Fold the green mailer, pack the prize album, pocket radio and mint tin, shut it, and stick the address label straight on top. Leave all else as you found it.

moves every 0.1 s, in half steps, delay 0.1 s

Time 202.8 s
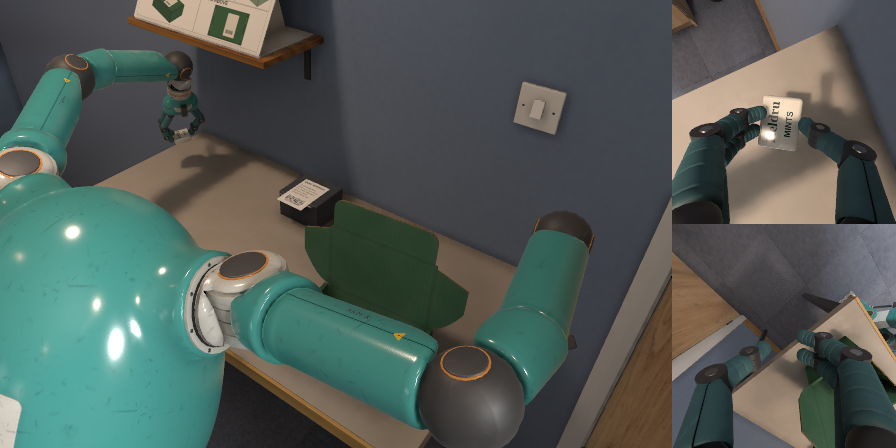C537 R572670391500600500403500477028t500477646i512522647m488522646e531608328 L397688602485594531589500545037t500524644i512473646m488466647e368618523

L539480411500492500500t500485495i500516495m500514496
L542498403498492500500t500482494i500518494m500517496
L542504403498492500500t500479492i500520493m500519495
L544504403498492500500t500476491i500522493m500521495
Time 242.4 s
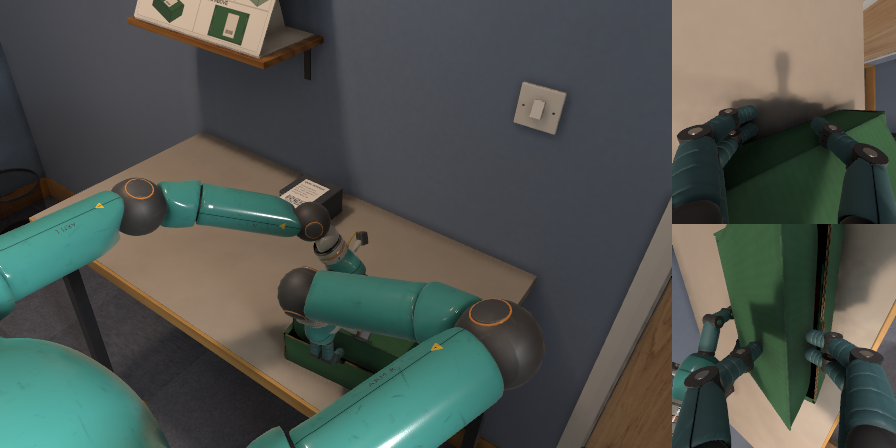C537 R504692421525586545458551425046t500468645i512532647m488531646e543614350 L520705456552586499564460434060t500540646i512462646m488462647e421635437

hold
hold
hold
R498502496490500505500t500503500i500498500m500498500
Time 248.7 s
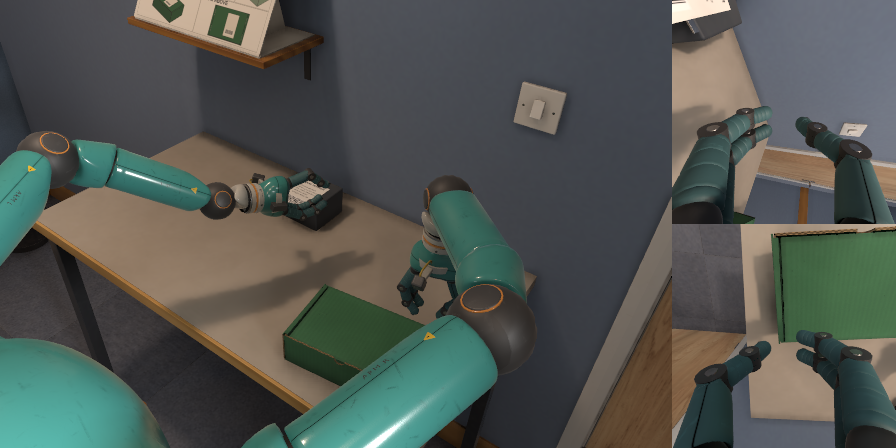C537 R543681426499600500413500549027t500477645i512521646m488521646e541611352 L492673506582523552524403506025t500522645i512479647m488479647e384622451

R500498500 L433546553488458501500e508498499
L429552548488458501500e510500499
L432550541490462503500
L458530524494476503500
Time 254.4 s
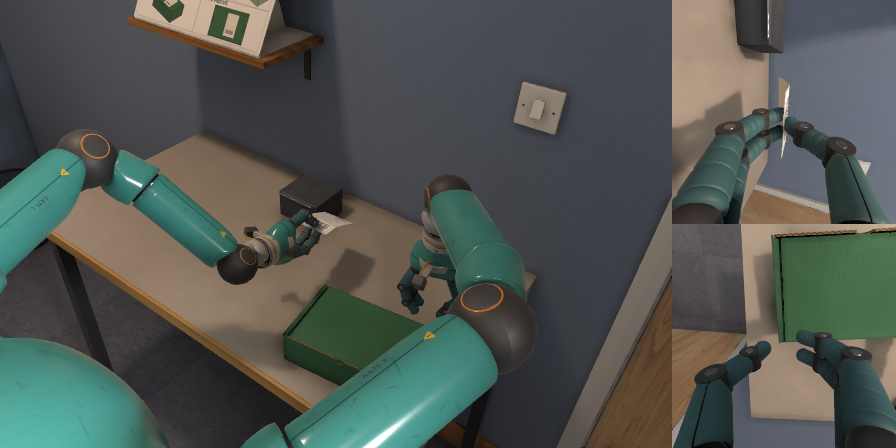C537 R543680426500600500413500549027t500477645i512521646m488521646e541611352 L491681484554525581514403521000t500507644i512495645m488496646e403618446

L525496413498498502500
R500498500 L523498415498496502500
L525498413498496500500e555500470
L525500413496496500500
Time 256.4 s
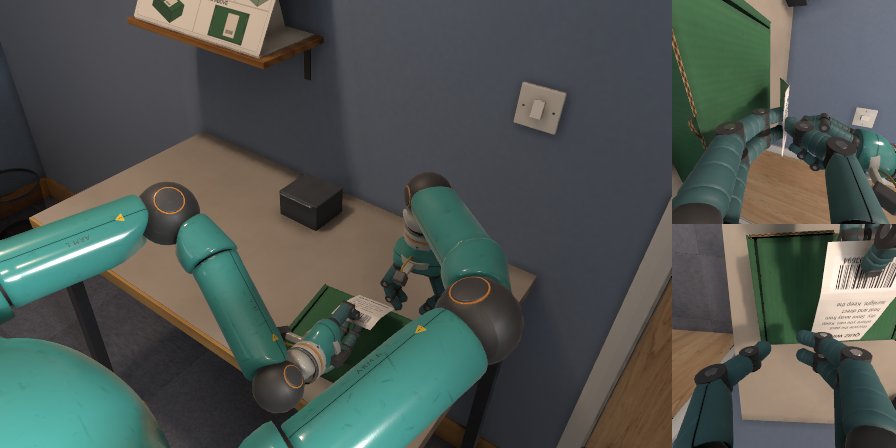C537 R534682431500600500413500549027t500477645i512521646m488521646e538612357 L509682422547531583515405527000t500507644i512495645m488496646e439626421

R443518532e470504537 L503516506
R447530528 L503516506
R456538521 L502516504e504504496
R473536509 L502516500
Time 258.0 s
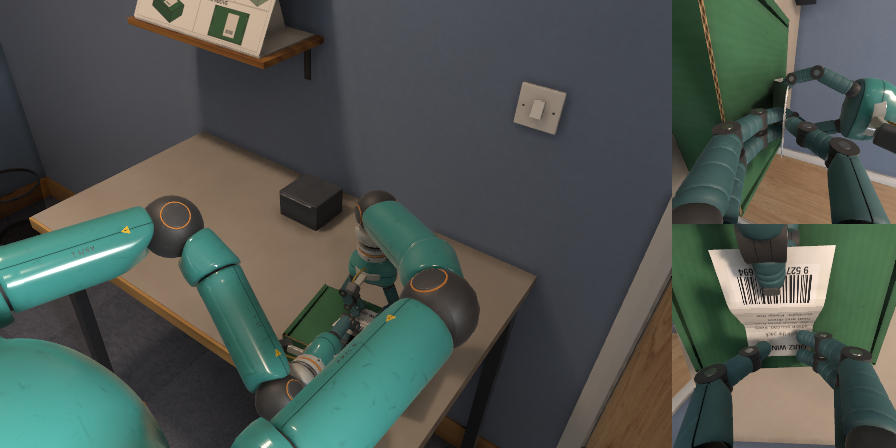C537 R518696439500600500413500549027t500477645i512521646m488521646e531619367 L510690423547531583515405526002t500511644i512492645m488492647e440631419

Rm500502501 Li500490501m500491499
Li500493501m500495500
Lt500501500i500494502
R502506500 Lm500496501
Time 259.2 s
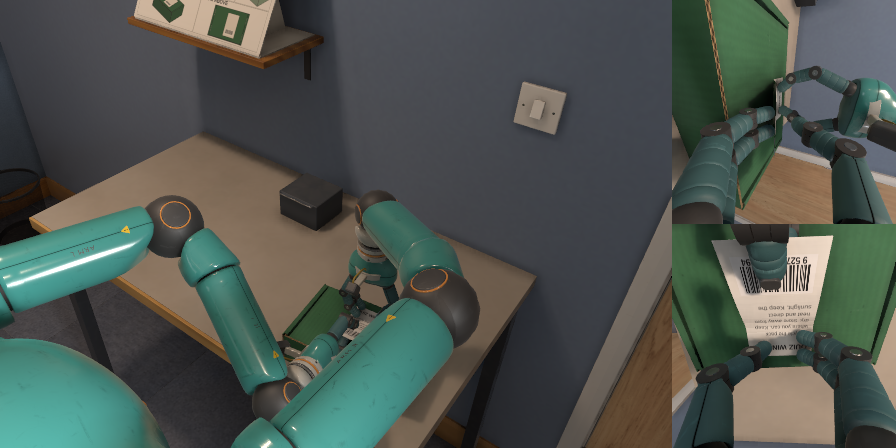C537 R518696438500600500413500549027t500478646i512521646m488522647e531619367 L508689421547531583515405527018t500517645i512482647m488482647e440631419

R495506490 L464498480i500501500m500499501
R488506479 L449494493504498498500i500502499m500501500
R485506473 L442492500i500502499m500502499e491484511
R485506471 L442492502e495464507
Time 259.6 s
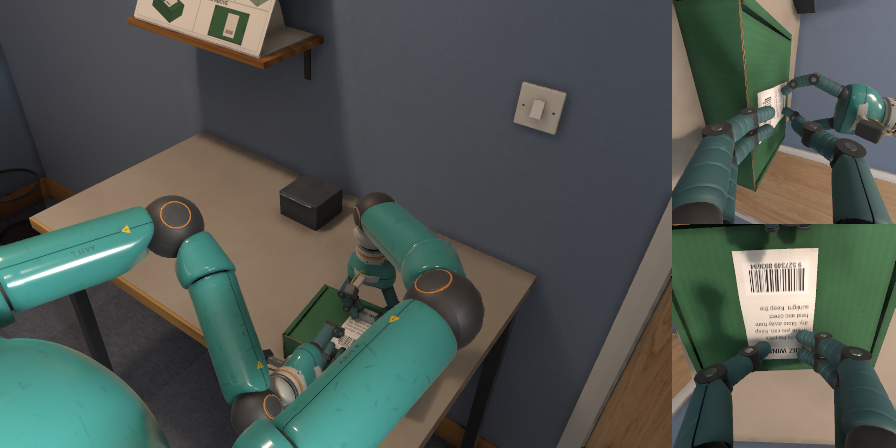C537 R517696437500600501413500549028t500476645i512521646m488522647e532618366 L501689416547530583515404526018t500517645i512482647m488481648e440631420

R487506473 L447488516489500507500i500501500m500502499e484436516
R487508475 L455488531476500517500m500501500e462428536
R487508475m500501500 L460484536468500519500
R487508475 L462486536466500520500
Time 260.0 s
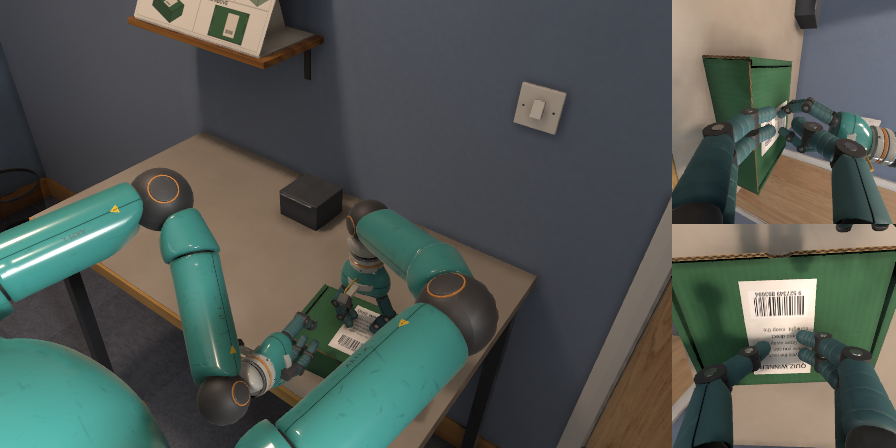C537 R514696432500600501413500549029t500476645i512521646m488523647e535616362 L489687419545538580519408533016t500517645i512484647m488484646e435619424

R487508475m500501500 L466482536466500520500
R487508475 L468482536466498520500e415470555
R487508475t500500501m500500501e505490491 L468480536466500520500e411476550
R488508477498500500500 L468480536466500522500
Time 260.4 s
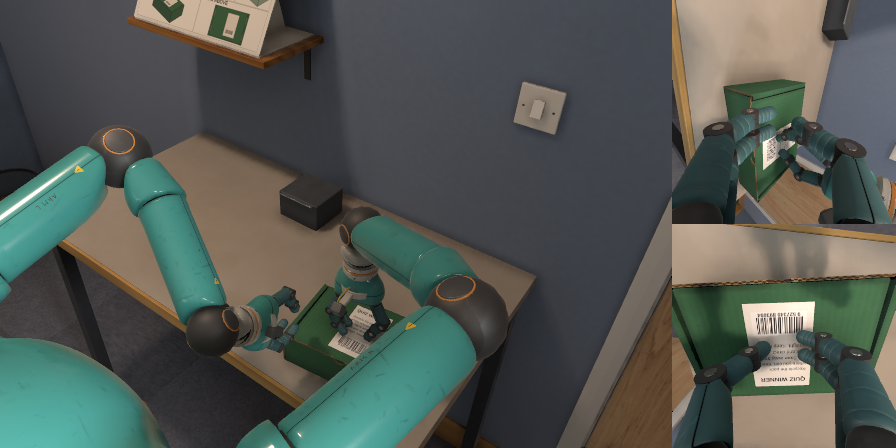C537 R512696427500600501413500549028t500477645i512521646m488523646e537615360 L481684426538563568531423555016t500517645i512484647m488484647e418610437

R487508475 L470478537466500520500
R487508475 L473484533468500517500
R492508483t500499500 L484488520481500510500
R497508492 L495496509492500505500
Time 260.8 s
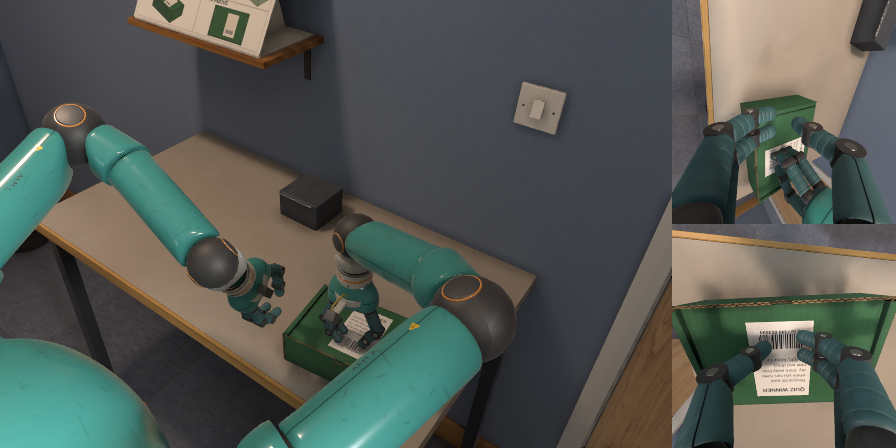C537 R509697422500600501413500549027t500478646i512521646m488522647e538613357 L474680433527583549541444572016t500517645i512484647m488484647e401605444

hold
hold
R503470494m500501500 L491492509494500505500t500504500i500496500m500496500
R513434489t500495500i500504500m500505500 L482486516487500507500t500513500i500488500m500488500
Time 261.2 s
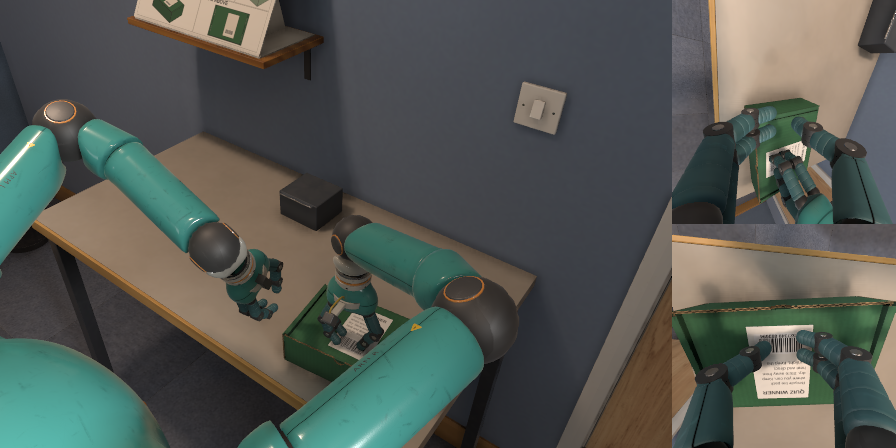C537 R509697422500600501413500549027t500477646i512521646m488522647e538613357 L473680434526585546542448574016t500517645i512484647m488484647e399605444

R532422479t500487500i500513500m500513500 L476482521483500510500t500520500i500480500m500480500
R552440462t500480500i500520500m500520500e525466447 L474484521481500510500t500522500i500477500m500477500
R568454455i500517500e528472437 L476484521481500510500e476494500
R573462452e525480435 L478484520481500512500
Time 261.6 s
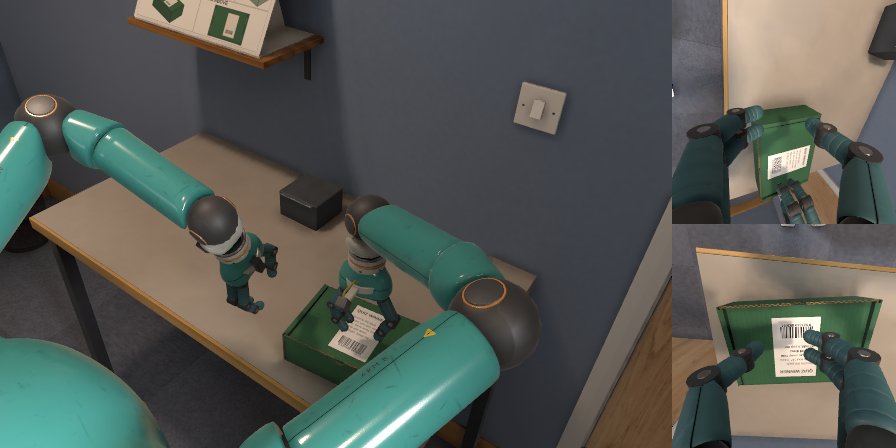C537 R515683417500600500413500549051t500465646i512533647m488534647e542606349 L468677438520591535545459580053t500536646i512466647m488466647e391603446

R573468450 L476486521481500512500
R573468450 L476486521483500510500
R573462452 L478480522483500510500t500501500
R573466450 L476486521481500512500
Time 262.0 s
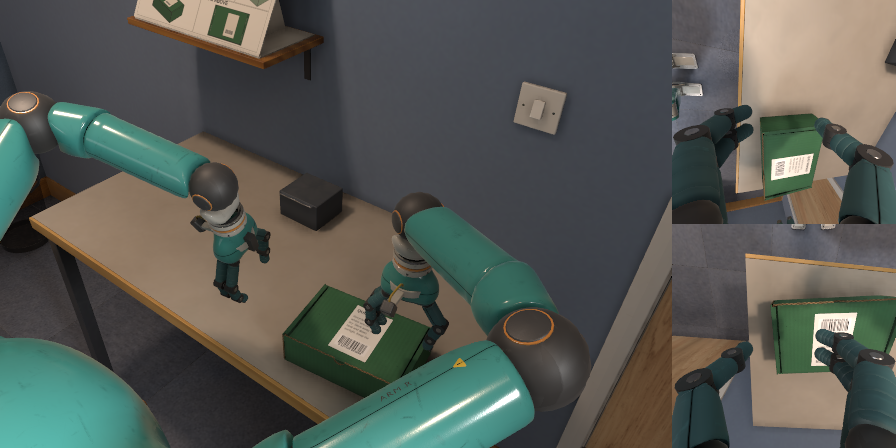C537 R531675407500600500413499549069t500456646i512542646m488543647e548603335 L463673441513597523547474584069t500543645i512457647m488457647e385602446

R573468452 L476486521483500510500
R568470455e507492451 L478486520485500510500
R541480472 L485490514489500507500
R513492491
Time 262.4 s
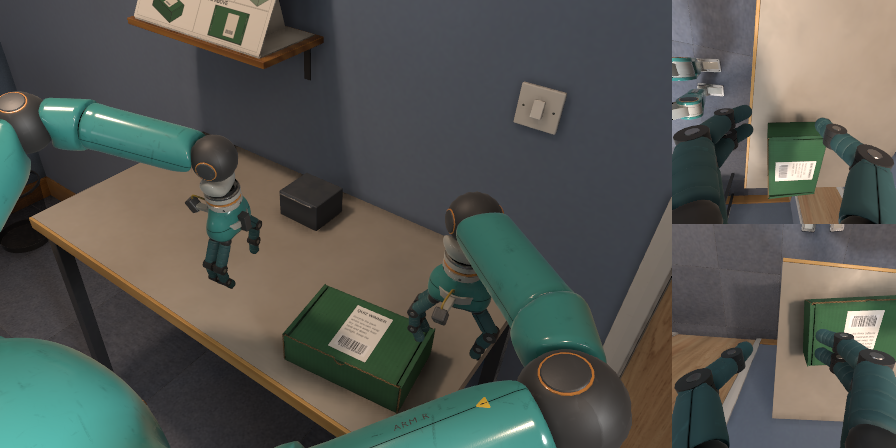C537 R547668397499600500413499549069t500456646i512543646m488543647e550602322 L457670446505599510549489587070t500544645i512457647m488457647e381603447

R502500500
hold
hold
hold
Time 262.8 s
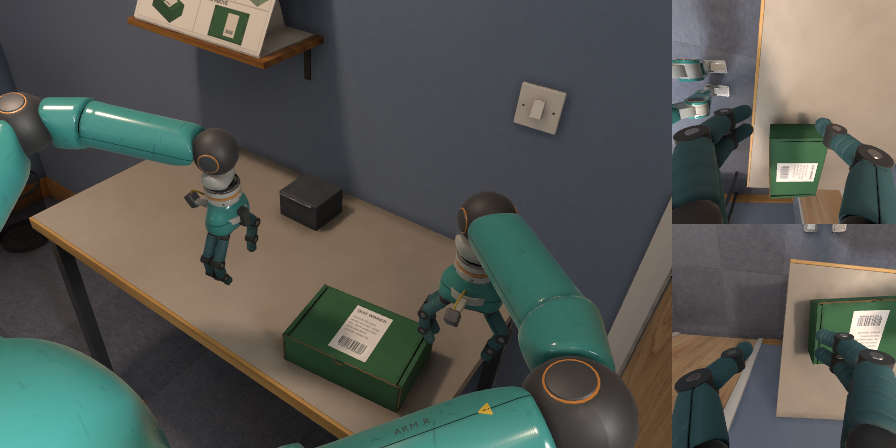C537 R549667396500600500413500549069t500456646i512543646m488543647e551602321 L457669446504600507549492587070t500544645i512457647m488457647e381603447

hold
hold
hold
hold
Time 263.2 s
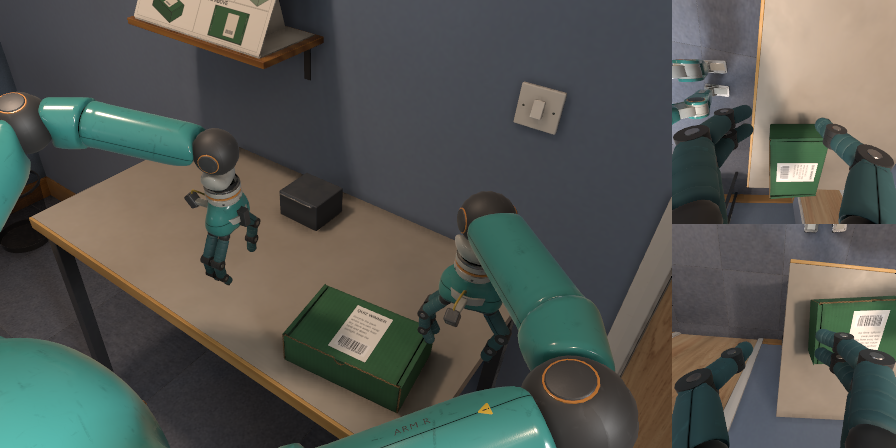C537 R549667396500600500413500549069t500456646i512543646m488543647e550602321 L457669446504600507549492587070t500544645i512457647m488457647e381603447

hold
hold
hold
hold
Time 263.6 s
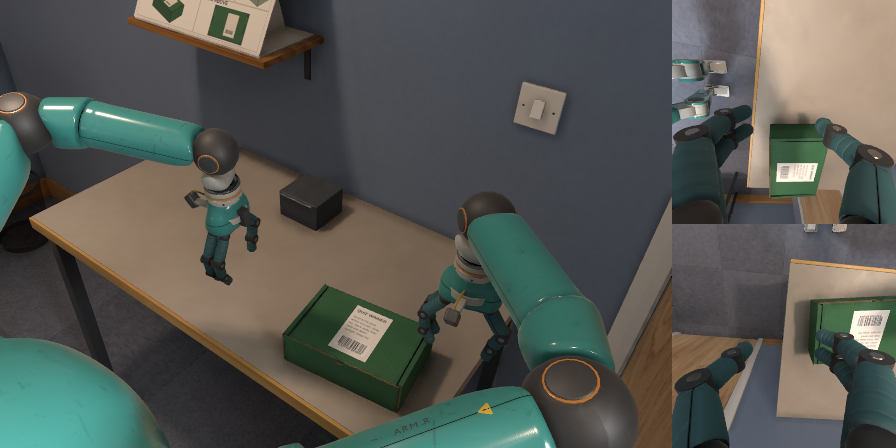C537 R549667396500600500413500549069t500456646i512543646m488543647e550602321 L457669446504600507549492587070t500544645i512457647m488457647e381603447

done
